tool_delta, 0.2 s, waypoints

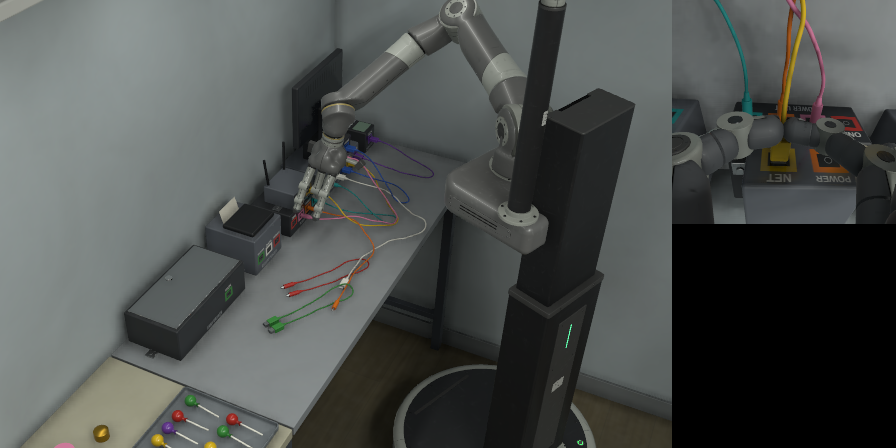R -23 1422 2062, -15 99 2, -41 -4 -91, 0, tips 0 -13 158, 30 103 172, 0 9 160, -30 103 172. Base. Camera 1523, 1 60 80, 100 -1 0

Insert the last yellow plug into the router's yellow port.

R488500501500501500500t500503498i500501500m500495497r500499500 B500500500
